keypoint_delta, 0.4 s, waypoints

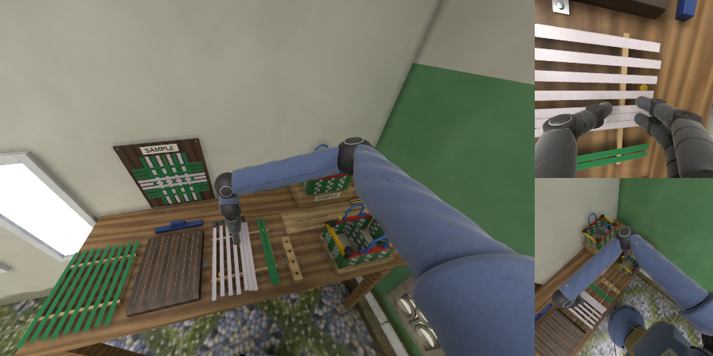R -153 764 496, -5 97 24, -21 -24 95, 36, tips 0 -30 177, 15 28 178, -15 29 178. Base. Camera 830, 0 65 76, 100 0 0

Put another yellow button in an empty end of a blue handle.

R496522499501501496499499504t500500500i500500501m500500500 B500500500
